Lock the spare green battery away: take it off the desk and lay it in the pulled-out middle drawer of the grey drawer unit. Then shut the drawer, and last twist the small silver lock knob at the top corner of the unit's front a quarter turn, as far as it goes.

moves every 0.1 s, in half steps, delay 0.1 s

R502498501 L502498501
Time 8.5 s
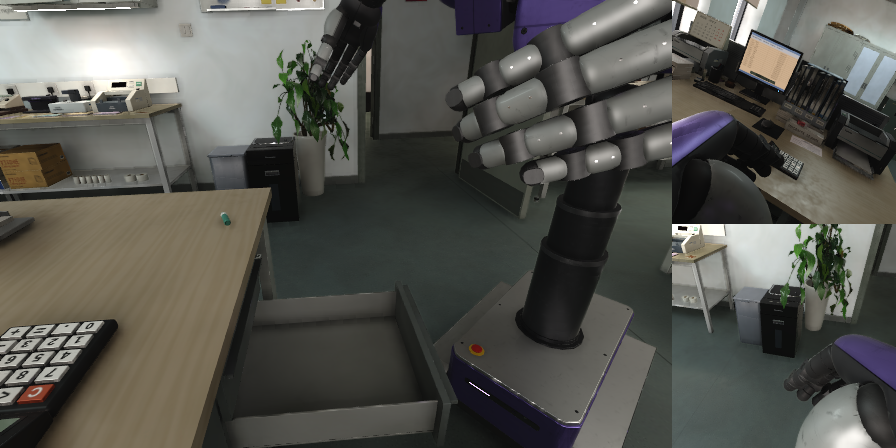C526 R484509518447585493499508600168t526481716i537682718m507683719r478684713l451681680e522404596 L547511347438549561573507568168t526518716i537318718m507317719r478316713l451319680e703567339

Ri499500500m500497500
Ri496500500m500466497r500482502l500496502
Ri493500499m501423474r501428488l503461511
Ri492500499m503409433r503399448l510407492
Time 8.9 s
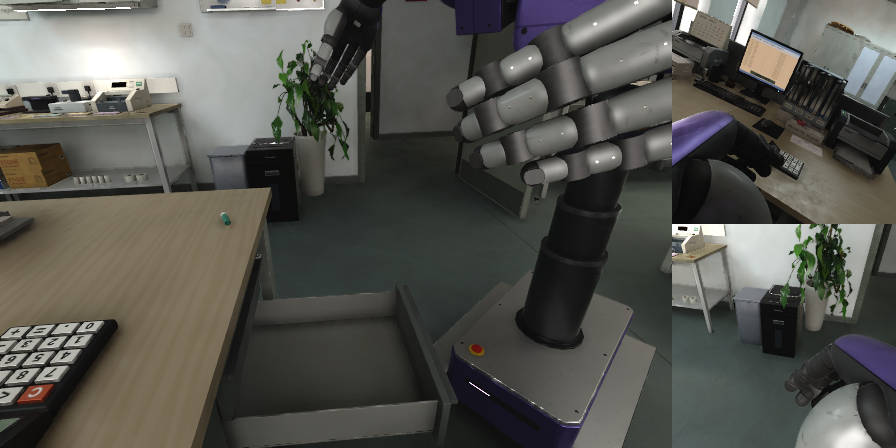C526 R484509518447585493499508600161t526482716i534682718m507657717r478669714l451676683e521404596 L548511347438549561573507568168t526518716i537318718m507317719r478316713l451319680e703567339

Ri494501499m503438427r504419408l513398442
R501498504m503477452r504465429l508440421
Ri499500500r501494469l502487442
Rm500499490r500500495l500501480
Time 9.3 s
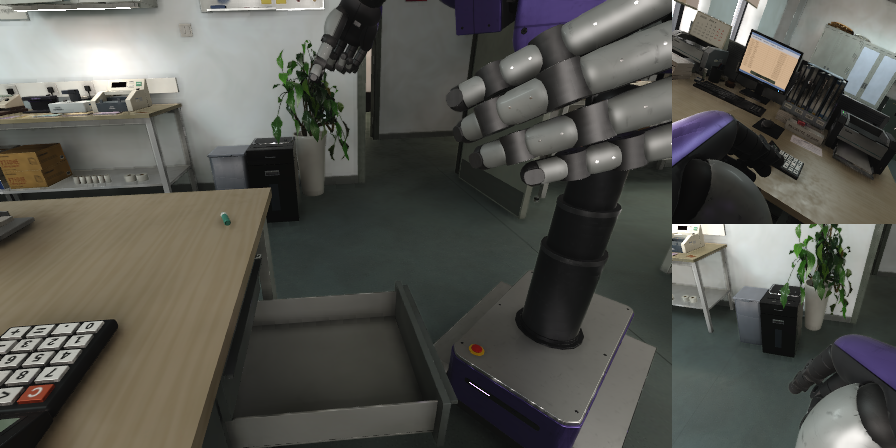C526 R484509518447585493500508600122t526481716i527683717m511576639r482569624l463566618e521404596 L548511347438549561573507568168t526518716i537318718m507317719r478316713l451319680e703567339

Rm500500492r500500496l501500496
R500500500498502501500t500507501i500485502m500500495r500502493l501502496
R494506493493506498500t500512501i500481502l500502496e490484472
R484516486484514494500t500513501i500485501e495478468
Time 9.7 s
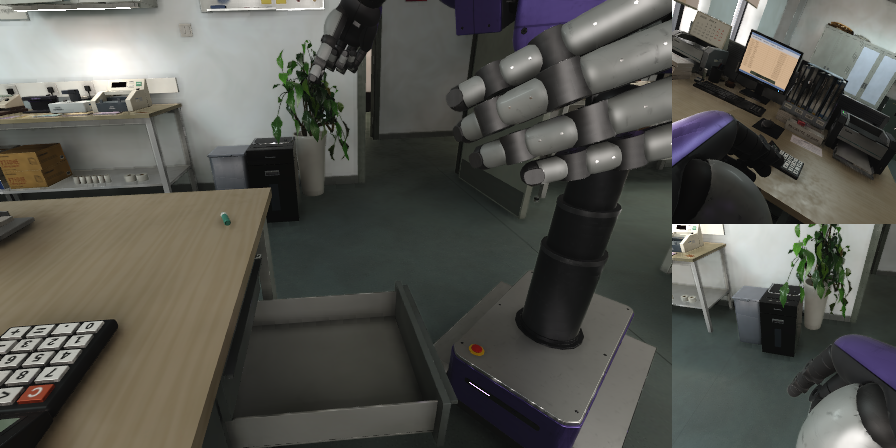C526 R484510517447585493501509600111t527486717i527672719m511576630r483570618l463568606e521404596 L548511347438549561573507568168t526518716i537318718m507317719r478316713l451319680e703567339

R470524475475522493500t500513500i500488500r500500499e490490474
R461532465466530489500t500513500i500488500
R456538461458538485500t500512500i500488500
R453542459455542481500t500513500i500488500
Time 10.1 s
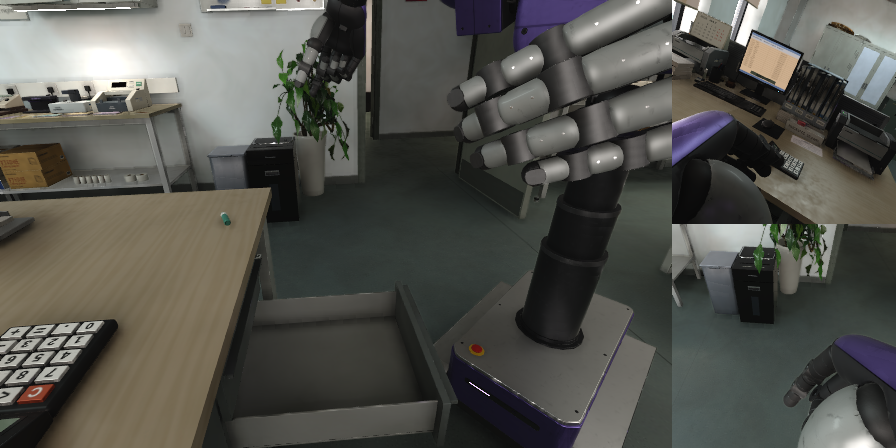C526 R477516510451586486521527594084t526504718i527653719m511576630r483570616l463569605e521405595 L548511347438549561573507568168t526518716i537318718m507317719r478316713l451319680e703567339

R455542459455542481500t500512500i500488500
R458538462458544483500t500511500i500488500
R461536465458544483500t500511500i500488500
R462536469457544481500t500510500i500488494
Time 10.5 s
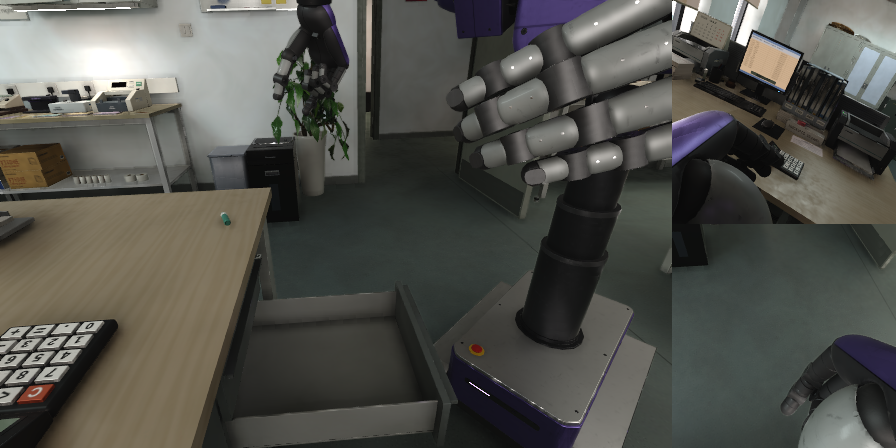C526 R467525501456587478556546569061t527519718i527638719m511576630r483570616l463569605e517415598 L548511347438549561573507568168t526518716i537318718m507317719r478316713l451319680e703567339

R465536472457546481500t500510500i500488487
R465532472459546480500t500510498i502488480
R470530473461546480500t500510492i502490486
R470528475461546480500t501509486i502490493
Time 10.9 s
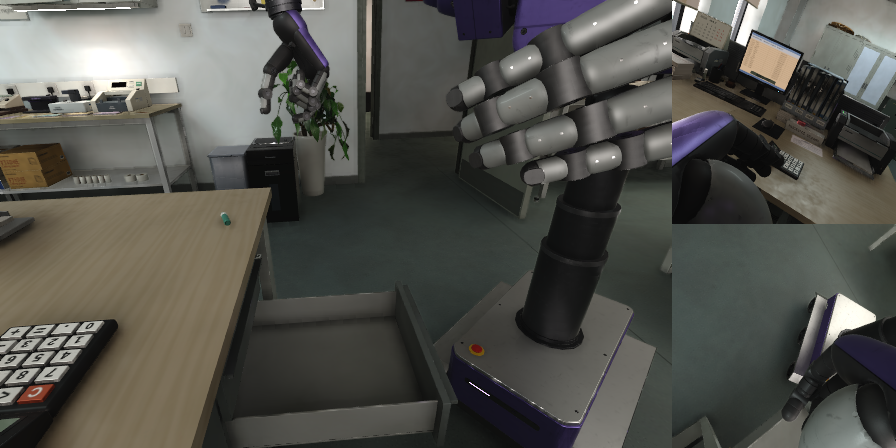C526 R460533493460587470582548530038t527533716i528619701m511576630r483570616l463569605e515427603 L547511347438549561573507568168t526518716i537318718m507317719r478316713l451319680e703567339

R473530478461548480500t501508485i501492499e491560513
R474530480463548479500t502511487
R476528480462548477500t501510492
R476524480462548477500t501508496
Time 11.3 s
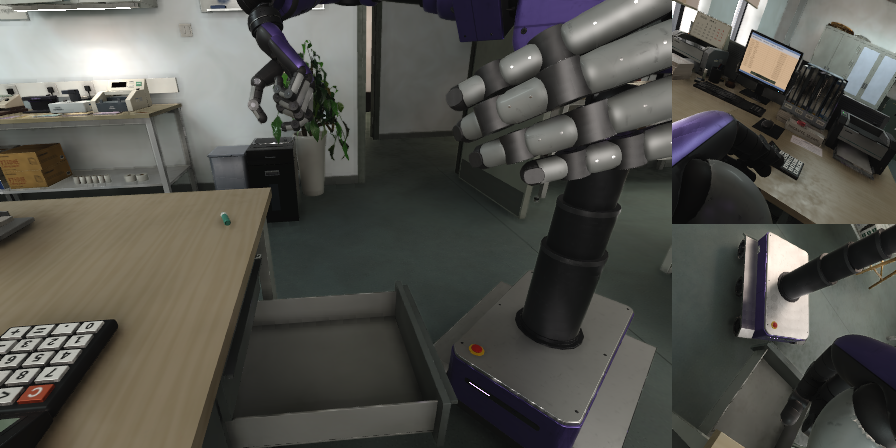C526 R453540487463586464593535486020t529547698i530611698m511576630r483570616l463569605e515440609 L547511347438549561573507568168t526518716i537318718m507317719r478316713l451319680e703567339

R479524483464548477500t500505499
R479524485464548477500t499497503i500495498m500500499r500500498l501500498
R481522485464548475500t500492502i500499500m500501500r500500499l501500500
R483522484464548475500t501503499m500500501
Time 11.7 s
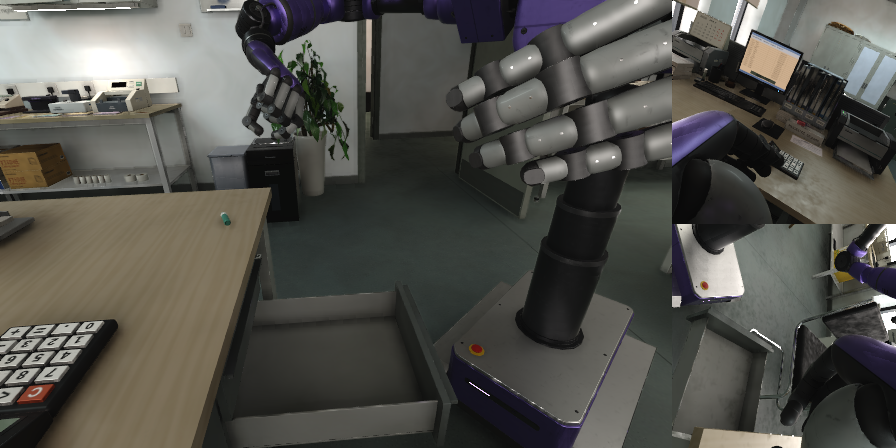C526 R448546481465584458584509447016t528550698i530609697m511576629r483570615l463569604e518452615 L547511347438549561573507568168t526518716i537318718m507317719r478316713l451319680e703567339

R485520485465546472500r500500501l500500501
R488520487465546472500
R486518487465548472500
R488518489467546472500
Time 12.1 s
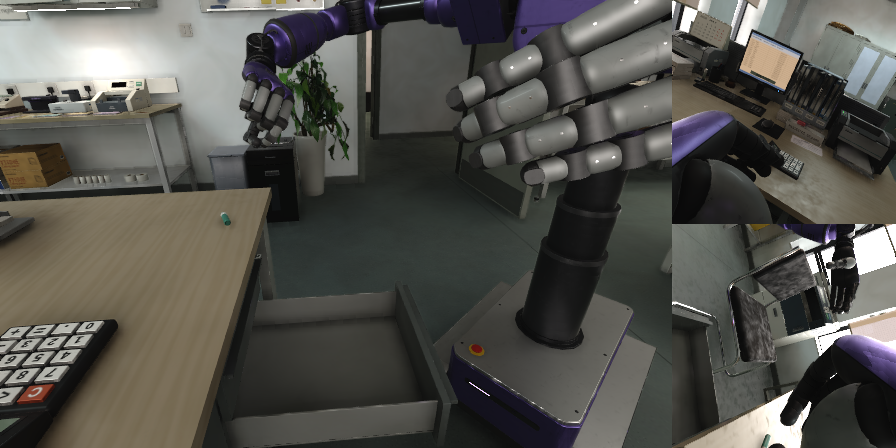C526 R444551476468581451559477422013t530554696i530610698m511576630r483570616l463569604e522462620 L547511347438549561573507568168t526518716i537318718m507317719r478316713l451319680e703567339

R491516490469544471500
R493514490472542473500m500501500
R493512491474538474500
R495510495477534477500
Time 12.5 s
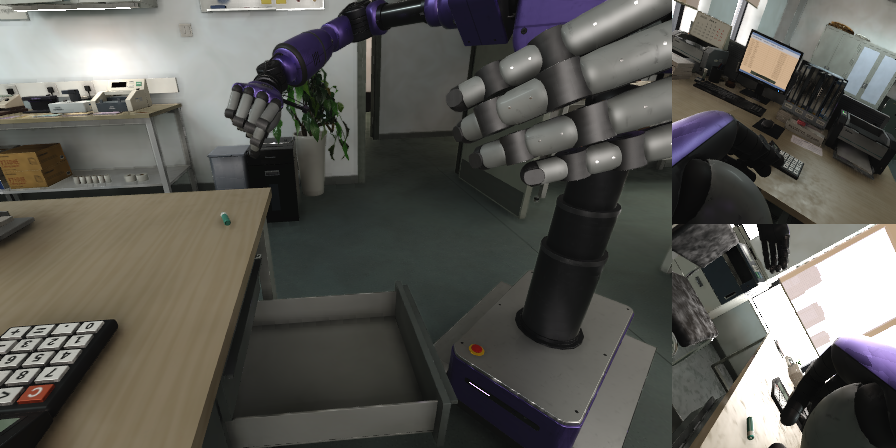C526 R440555472470578446523451416012t530554696i530610698m511576630r483570616l463569604e525467623 L547511347438549561573507568168t526518716i537318718m507317719r478316713l451319680e703567339

R496508495479530479500
R498508492481530478500
R495508491483528478500
R495510491485526477500
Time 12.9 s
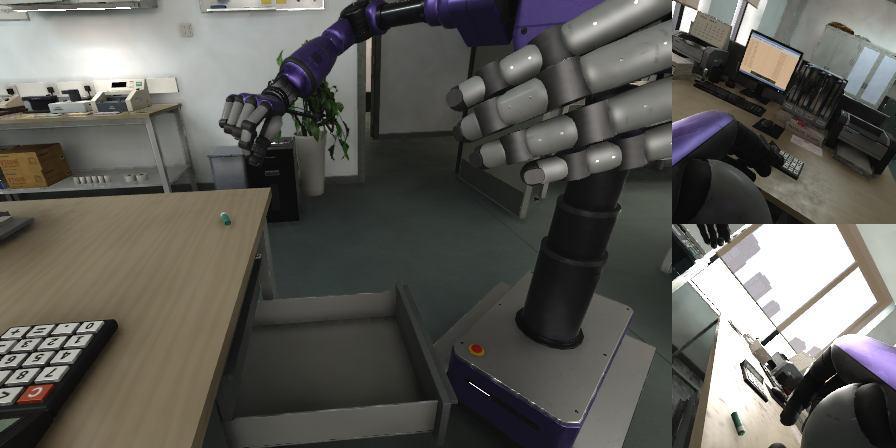C526 R437559469471576442491437423013t530554696i530610698m511576630r483570616l463569604e524466622 L548511347438549561573507568168t526518716i537318718m507317719r478316713l451319680e703567339

R494508487485526475500
R494508487485528475500
R492508488484528473500
R494510485486528471500
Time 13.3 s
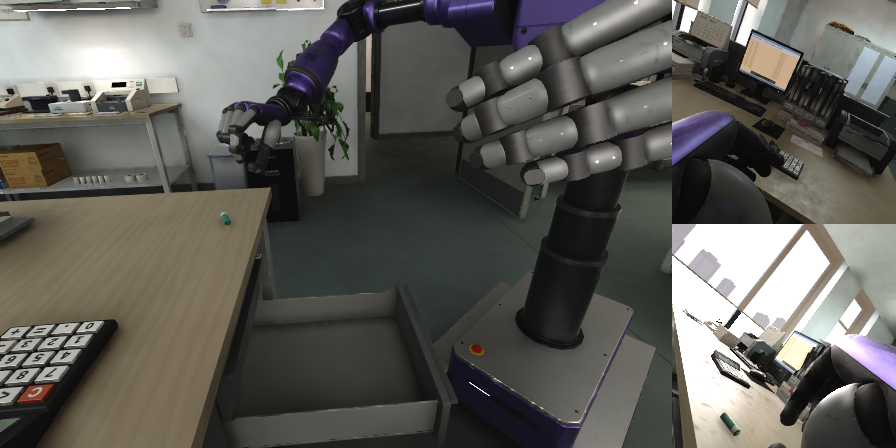C526 R436561465475575439466434433013t530554696i530610698m511576630r483570616l463569604e522465619 L547511347438549561573507568168t526518716i537318718m507317719r478316713l451319680e703567339

R493510481487528470500
R492510477489528468500e447468436
R490510474490528463500e440450419 Le494496500
R489512470492528458500e432434401
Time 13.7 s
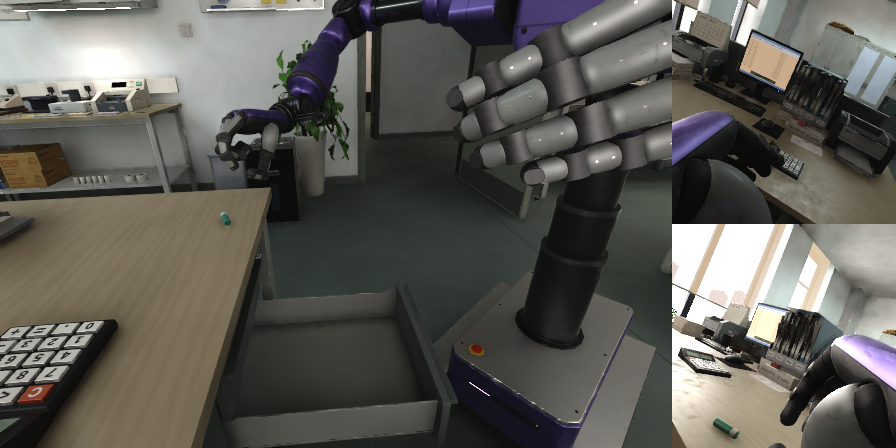C526 R434564461482574435438440449013t530554696i530610698m511576630r483570616l463569604e517463614 L547511347438549561573507568168t526518716i537318718m507317719r478316713l451319680e703567339

R488512464500524454500e431422389
R486510456503520453500
R484510444512514455500
R486512435522504459500
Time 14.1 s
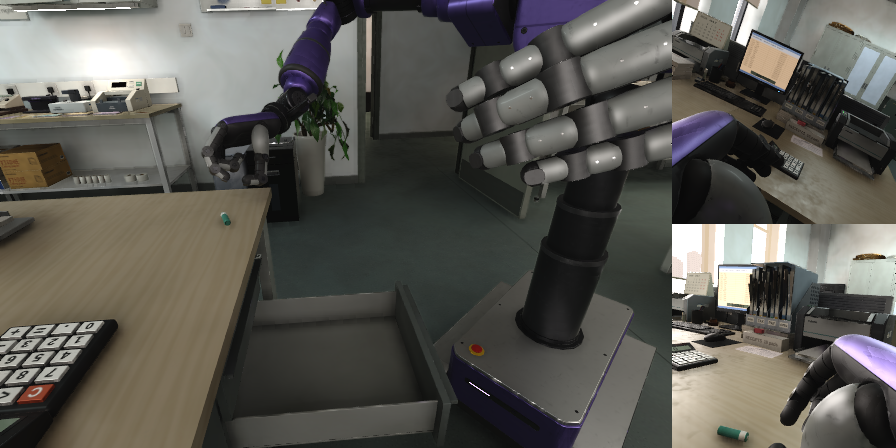C526 R432568452498576435413467463013t530554696i530610698m511576630r483570616l463569604e507452600 L548511347438549561573507568168t526518716i537318718m507317719r478316713l451319680e703567339

R489504432526494468500
R495500437525486478500
R497498453520486490500
R500498469514490498500
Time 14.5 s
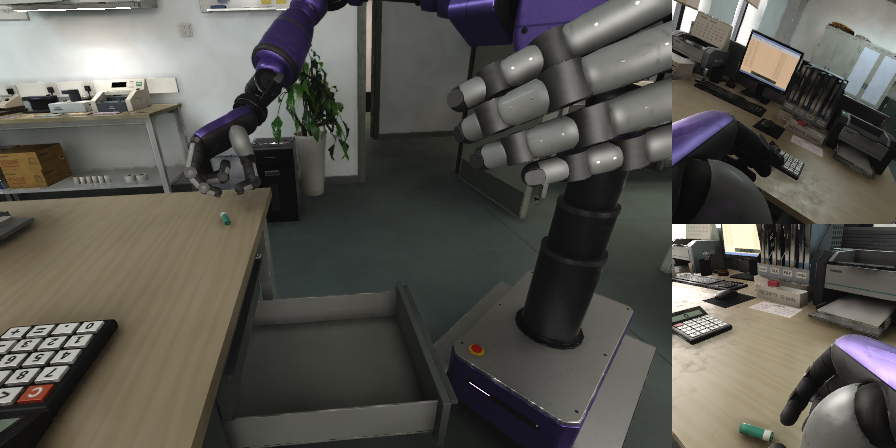C526 R431571439523583449412495453013t530554696i530610698m511576630r483570616l463569604e499443581 L548511347438549561573507568168t526518716i537318718m507317719r478316713l451319680e703567339

R501496483507496504500
hold
hold
hold
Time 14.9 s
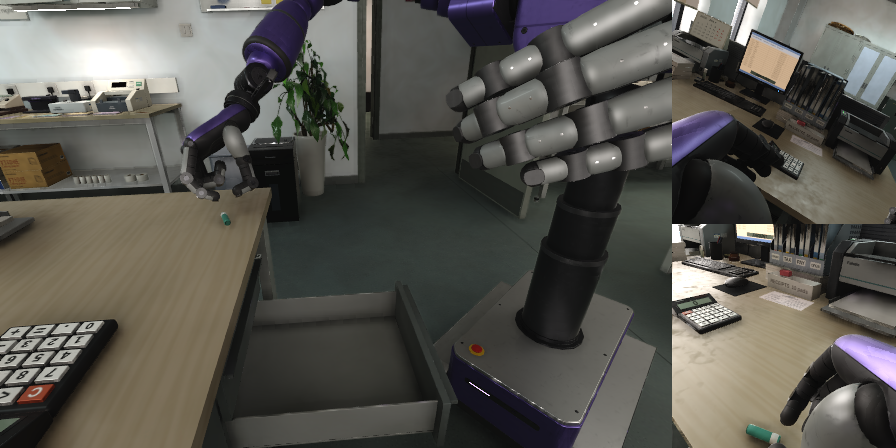C526 R431572436525586454414498450013t530554696i530610698m511576630r483570616l463569604e497440573 L547511347438549561573507568168t526518716i537318718m507317719r478316713l451319680e703567339

hold
hold
hold
R505494503
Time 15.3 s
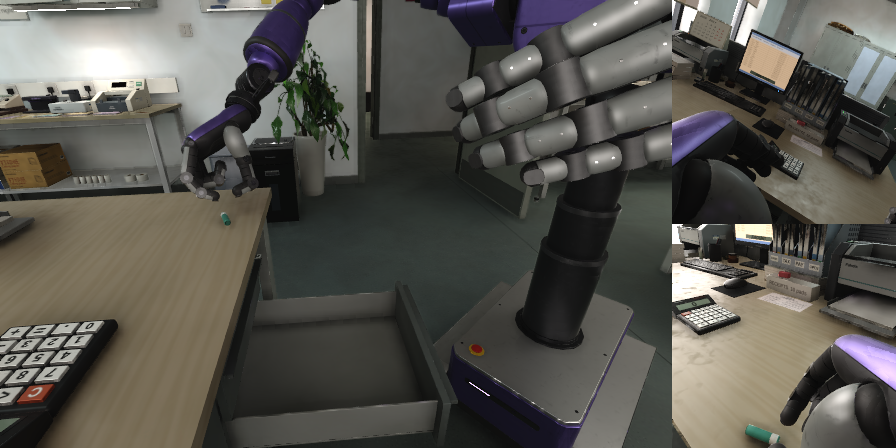C526 R431572436524586454413497450013t530554696i530610698m511576630r483570616l463569604e497439573 L547511347438549561573507568168t526518716i537318718m507317719r478316713l451319680e703567339

R505492503
hold
hold
hold
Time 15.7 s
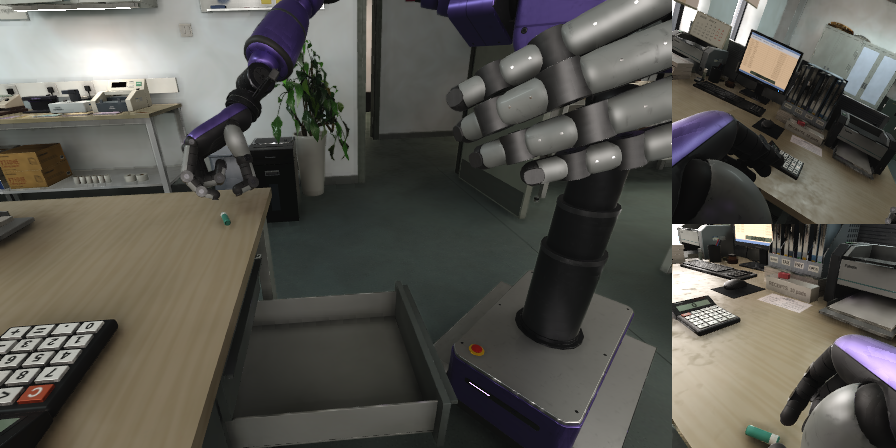C526 R431571437524586454413497450013t530554696i530610698m511576630r483570616l463569604e497438573 L548511347438549561573507568168t526518716i537318718m507317719r478316713l451319680e703567339

R502500493500502500500
R502504485500504500500
R503512472500506500500
R502520464502508501500
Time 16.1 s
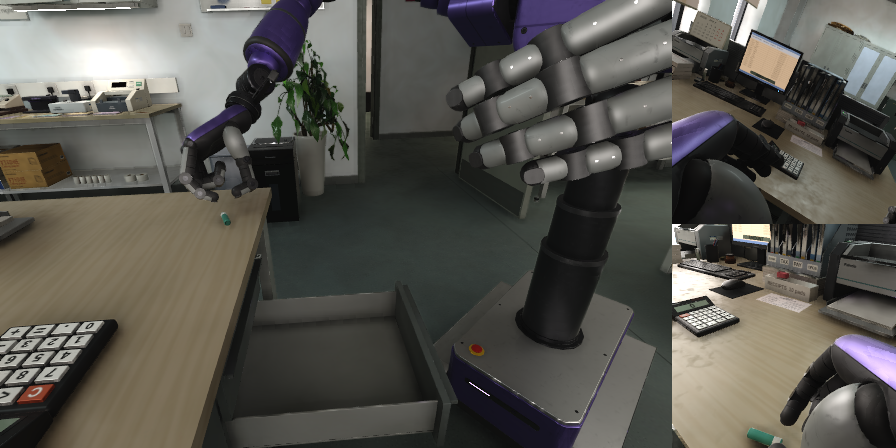C526 R431572434523585453412497452013t530554696i530610698m511576630r483570616l463569604e496438570 L547511347438549561573507568168t526518716i537318718m507317719r478316713l451319680e703567339

R502528464502508501500
R504530470501508502500
R504530484
R502526493
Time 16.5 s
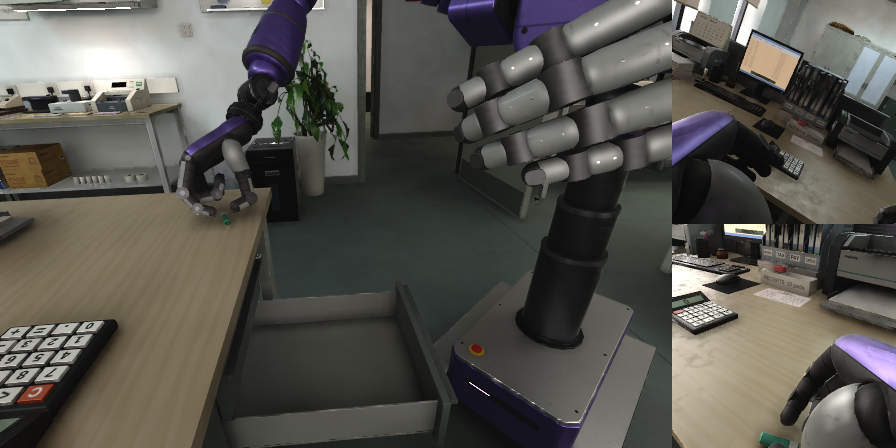C526 R431578427521585452410498456013t530554696i530610698m511576630r483570616l463569604e494435556 L548511347438549561573507568168t526518716i537318718m507317719r478316713l451319680e703567339

R503516497
R502506499
hold
R503502503
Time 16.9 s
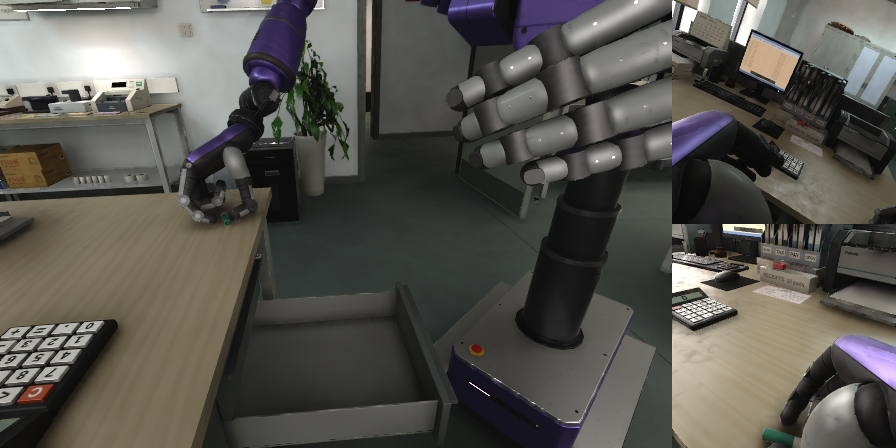C526 R431581426521585452410497457012t530554695i530610698m511576630r483570616l463569604e493437553 L548511347438549561573507568168t526518716i537318718m507317719r478316713l451319680e703567339

hold
Rt499500500
hold
hold
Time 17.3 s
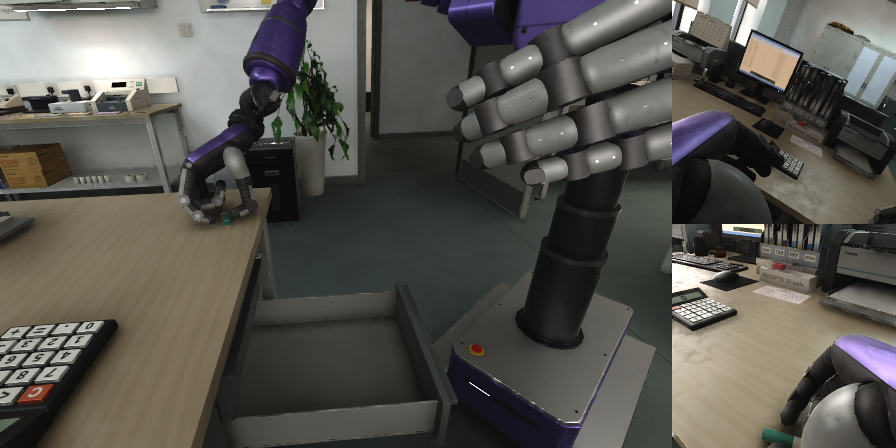C526 R431582426520586452410497457013t530554695i530610698m511576630r483570616l463569604e493436552 L548511347438549561573507568168t526518716i537318718m507317719r478316713l451319680e703567339

R504500501t499504501i500496500
Rt499505500i500495500
Ri500495500
R502500501t499503500i501494500
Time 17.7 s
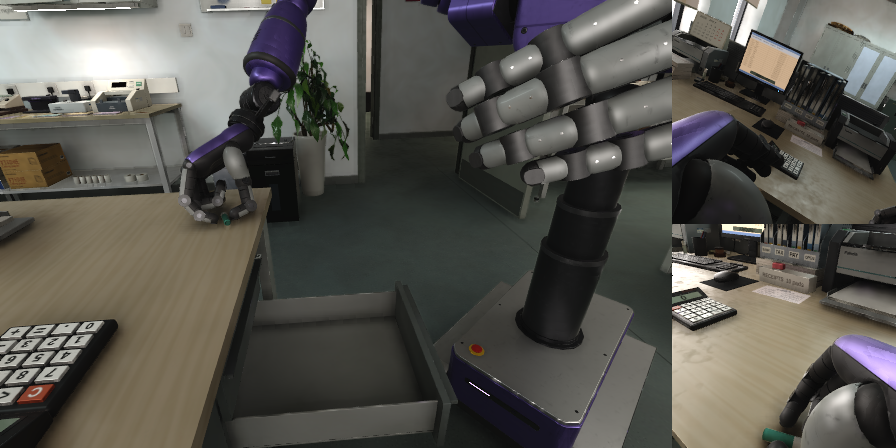C526 R431581426520586452410497457007t530558696i530607698m511576630r483570616l463569604e493436552 L548511347438549561573507568168t526518716i537318718m507317719r478316713l451319680e703567339

hold
Ri501494500
Rt499503500i500494500
Ri500494500
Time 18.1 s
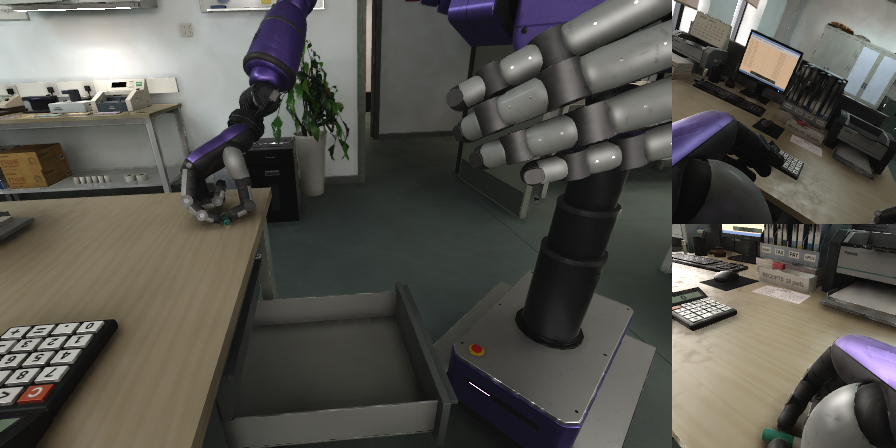C526 R431582426520586452410497457002t530560696i531600699m511576630r483570616l463569604e493436552 L548511347438549561573507568168t526518716i537318718m507317719r478316713l451319680e703567339

Rt499504500i500494499
Rt499500500i500498499
Rt500502499i501497498m500500498r500500498l501500498
Rt500503499i501496498m500499494r500500495l501501495
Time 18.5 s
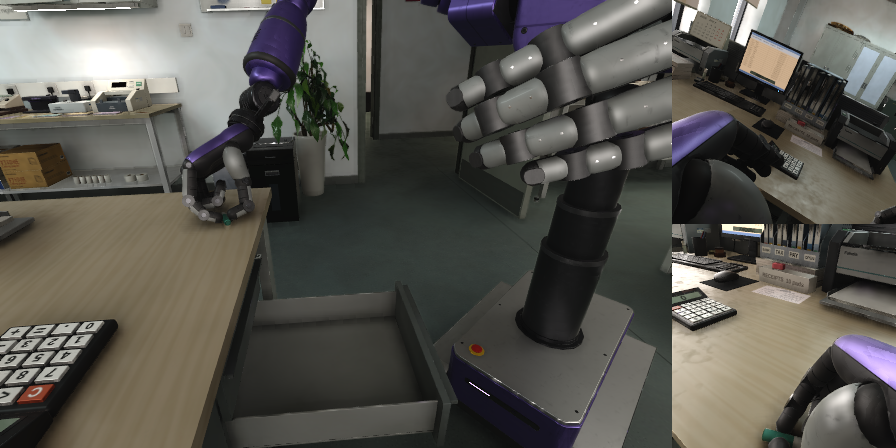C526 R431582426520586452410497457000t530562696i531597698m511576629r483570615l463569604e493436552 L547511347438549561573507568168t526518716i537318718m507317719r478316713l451319680e703567339

Rr500500495
Rt500504499i500496498m500500494r500500495l501501496
Rm500500494r500501495l501501496
Rm500500494r500501495l501501496
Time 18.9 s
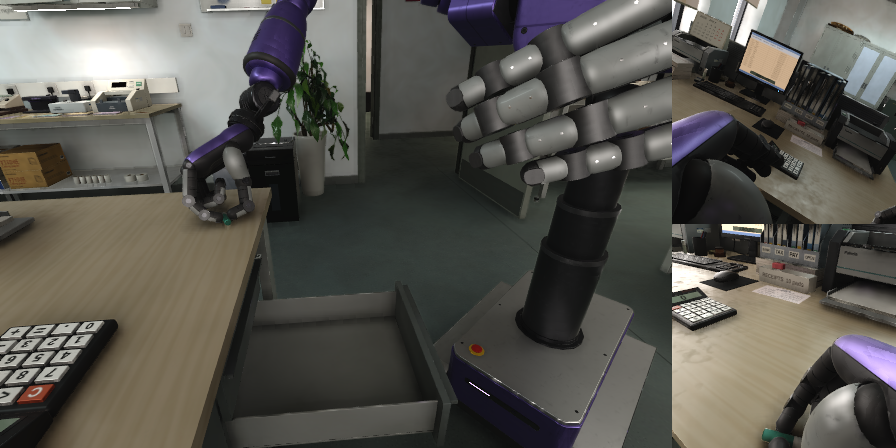C526 R431582426520586452410497457000t530562695i531596698m512576622r483570609l463570598e493436552 L548511347438549561573507568168t526518716i537318718m507317719r478316713l451319680e703567339

Rm500500495r500501495l500501496
Rm500501495r499501495l500501496
R504496501
R504490501m500502497r499502497l500501498
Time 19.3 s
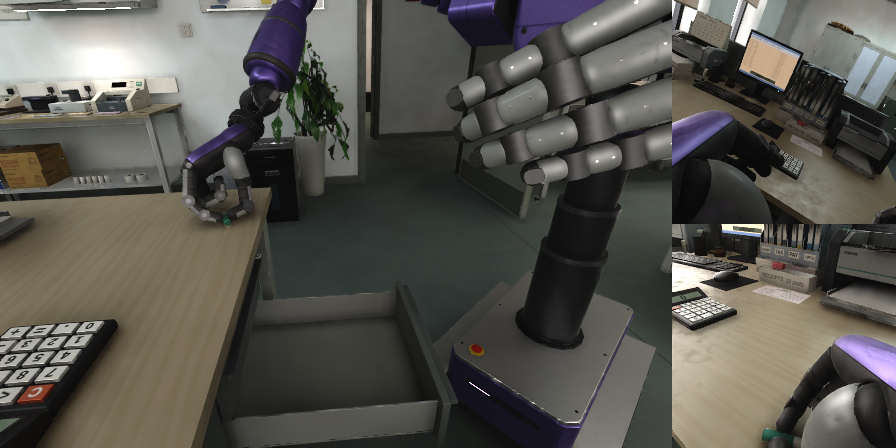C526 R431582426520586452410497457000t530562695i531596698m512577615r483571603l462572593e493436552 L547511347438549561573507568168t526518716i537318718m507317719r478316713l451319680e703567339

R502476501i501497499r500503498
R505462503t500503499i500498499m499500501r500502500l501499501
R515456517498502499500m499499504r500500503l501499502
R530460533495504497500m500499504l501499503
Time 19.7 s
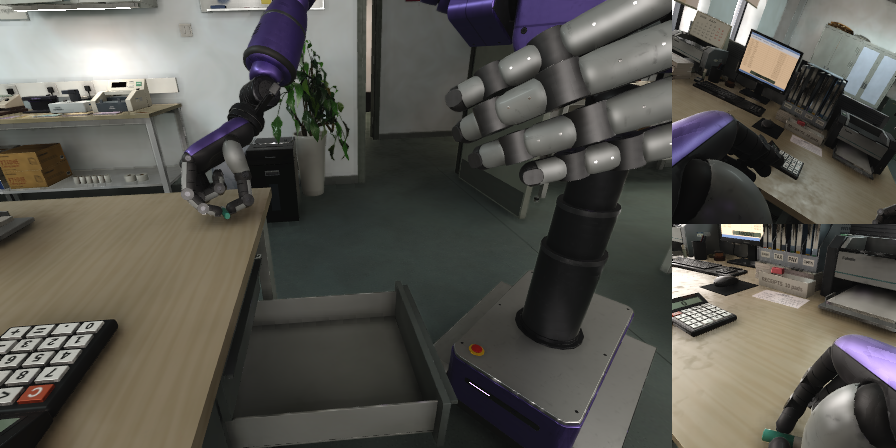C526 R431577427520585452410497458000t529562696i531596698m511577614r483573602l462572593e494433553 L547511347438549561573507568168t526518716i537318718m507317719r478316713l451319680e703567339

R551470554490506494500i501496499m500500503r500500502
R566480571485508492500
R577488580483510490500t501503499i501495498m500501499r500500499l501500499
R581490581483510490500t500504499m500501498r499501498l501500498
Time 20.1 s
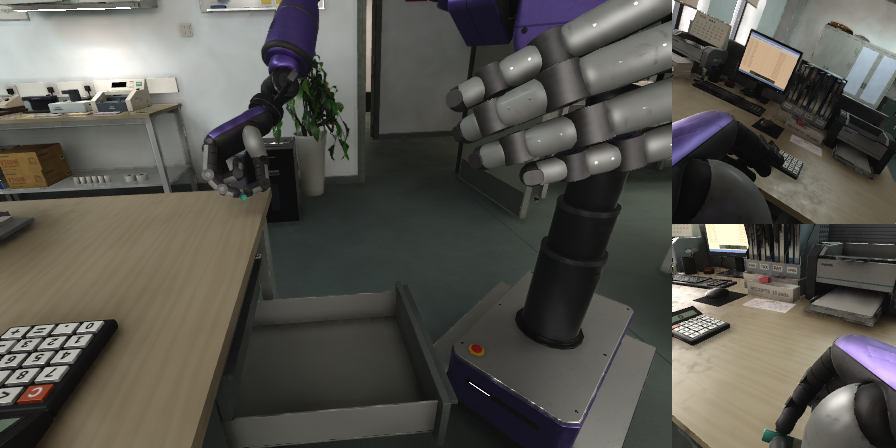C526 R441570439517581443406496465000t529563695i532595698m511577617r483573604l462571595e498426565 L547511347438549561573507568168t526518716i537318718m507317719r478316713l451319680e703567339

R584494578480508489500t501504499m500501497r499501497l500501498
R584496576480508489500l500501498
R580500577480508487500m500500498r500501498
R580500569480506489500l501500499e541570603
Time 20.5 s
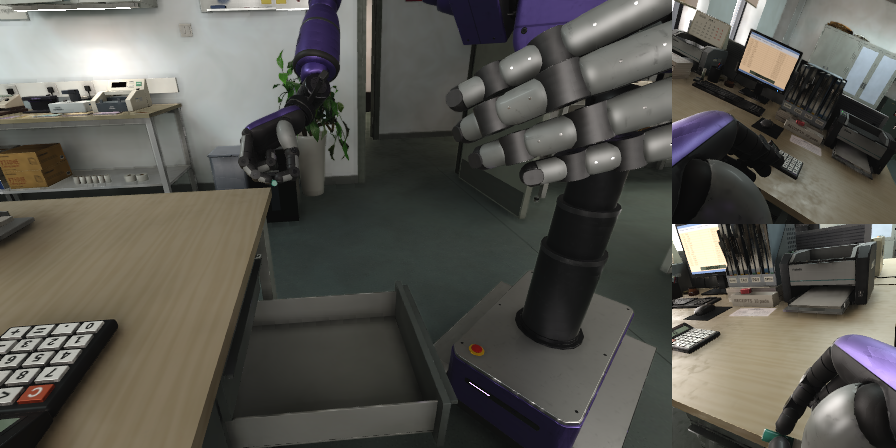C526 R458568455513572431403495476000t530563696i532595698m511578614r482574601l462572592e506430590 L547511347438549562573507568168t526518716i537318718m507317719r478316713l451319680e703567339

R578504561481504491500e532554570 L502498501
R573508554481504491500e525546551
R579520550479506491500e526570555
R586536548479506491500e526590557
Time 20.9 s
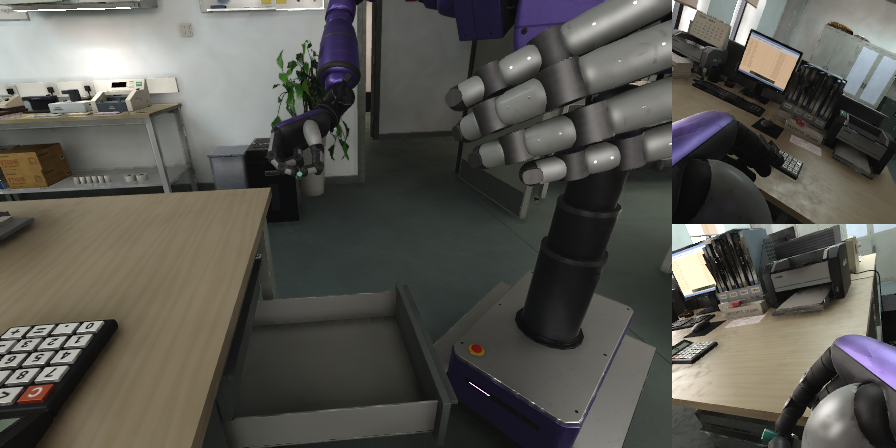C526 R472568467510561421401496484000t530563696i532595698m511578613r483574601l462572592e515437608 L547511347438549561573507568168t526518716i537318718m507317719r478316713l451319680e703567339

R584550532479504493500
R572558513481502493500
R558562500486500494500
R542560492
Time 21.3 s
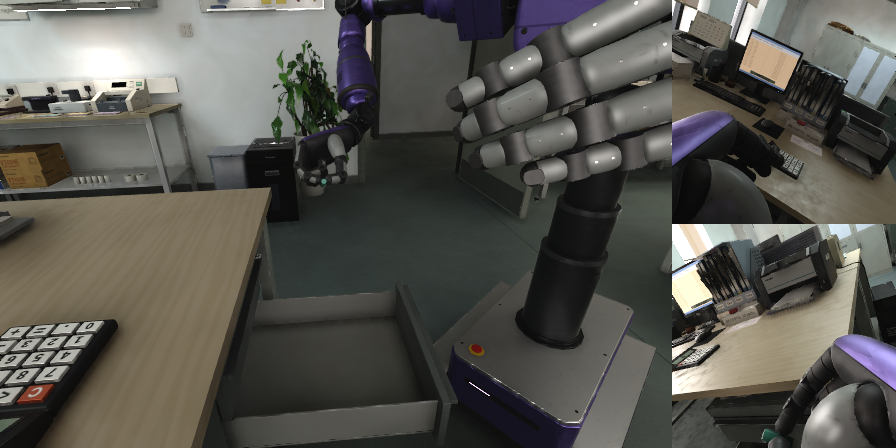C526 R488578472507549413401497490000t530563696i532595698m511578613r483574601l462572592e521455618 L547511347438549561573507568168t526518716i537318718m507317719r478316713l451319680e703567339

R531554483498496499500e563646547
R523554479499496498500e558636529
R518562470502494499500e554638516
R514570461504494501500e550642500
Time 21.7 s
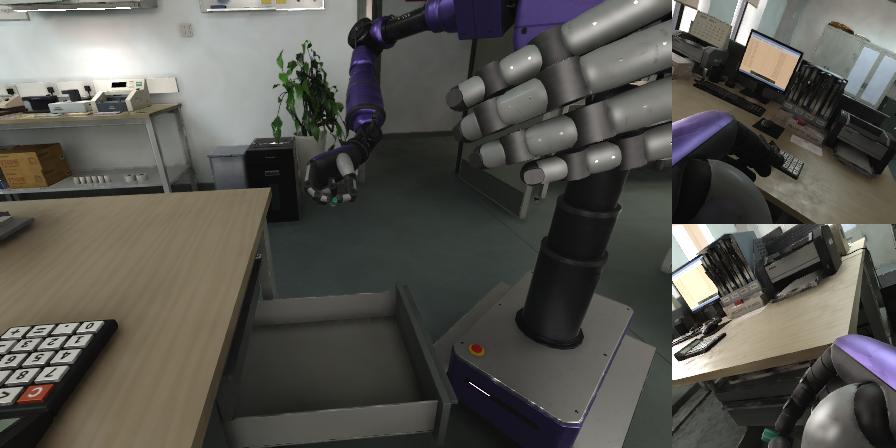C526 R494590466511546412401498487000t530563696i532595698m511578613r483574601l462572592e532482628 L547511347438549561573507568168t526518716i537318718m507317719r478316713l451319680e703567339

R510578454508492500500
R508580446511490501500
R507582444513490503500
R506578446514490504500
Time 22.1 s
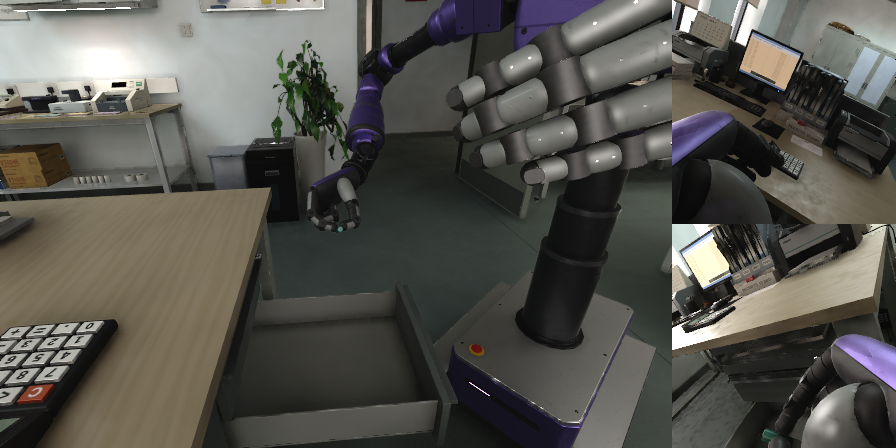C526 R497608455518550415402498478000t530563696i532595698m511578613r483574601l462572592e542509626 L547511347438549561573507568168t526518716i537318718m507317719r478316713l451319680e702567339

R504574447514490506500t501505498i500497499
R502572449516488506500
R502572449516488506500
R501570452517488508500
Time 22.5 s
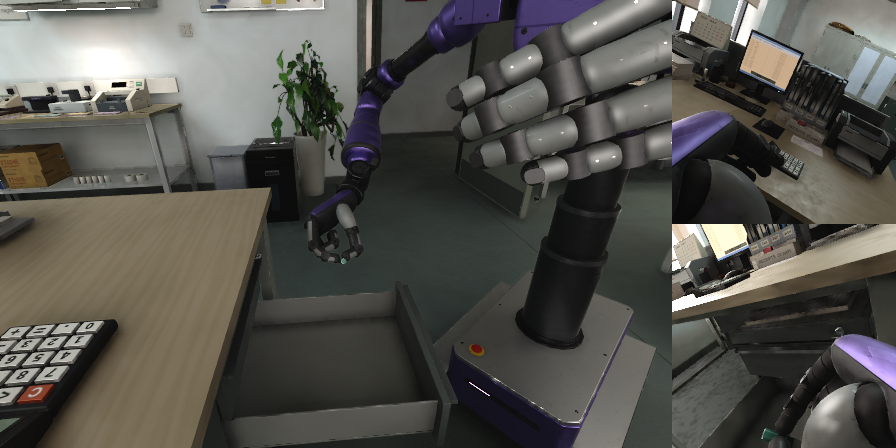C526 R498625443525557422405498468000t530563696i531595698m511578613r483574601l462572592e540525615 L547511347438549561573507568168t526518716i537318718m507317719r478316713l451319680e703567339

R503572451517488508500
R501570452517488510500
R503572453519486509500
R505572451520484511500
